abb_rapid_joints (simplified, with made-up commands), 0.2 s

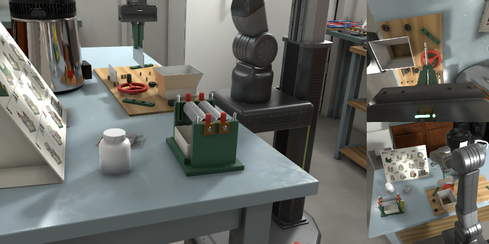R joints -8 18 92 -1 69 -80, 474 -11 1006, 0 -1 -100, 100 -3 0, 3. Torso joints 398. Base. Camera 823 1241 1256, -35 -86 -36, -93 37 3
MoveAbsJ [-7.8,18.4,92.1,-0.5,69.5,-80.3], v10, fine, tool0;
g_MoveTo 3.0;
Set_torso [398.3];
Set_base [0.0,0.0,0.0];

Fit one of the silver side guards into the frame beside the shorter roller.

MoveAbsJ [-14.9,18.6,90.8,0.2,70.6,-73.0], v300, fine, tool0;
g_MoveTo 0.4;
Set_base [0.1,0.0,0.0];
